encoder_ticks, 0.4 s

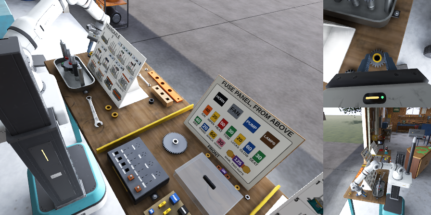R joints 49 63 71 8 81 9, 435 -389 26, -27 51 -82, 88 47 0, 40. Torso joints 578. Base. Camera -777 -122 774, 56 -43 -71, -49 -86 13
2607,2760,2860,2134,2966,2155,40,578,0,0,2048

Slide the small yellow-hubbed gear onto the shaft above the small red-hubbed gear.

2607,2761,2858,2134,2967,2155,0,578,0,0,2048
